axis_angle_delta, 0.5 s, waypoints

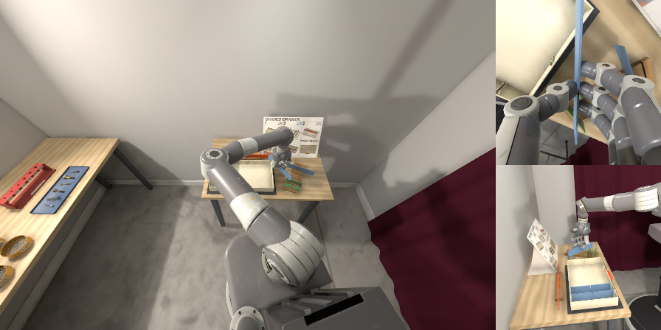R 582 -243 130, 7 -12 -99, 31 -94 13, 0, tips 0 -12 175, 30 8 177, 0 8 178, -30 9 177. Base. Camera 12 136 976, 59 -17 -79, -28 -96 0

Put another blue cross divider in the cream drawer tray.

position: 3.4 15.3 -1.5; rotation: 0.02 -0.06 -1.00 34.9; thumb: 0.0 1.8 -0.9; index: 0.0 -0.9 -0.4; middle: 0.0 -1.0 -0.5; ring: 0.0 -0.9 -0.3
base: 0.0 0.0 0.0
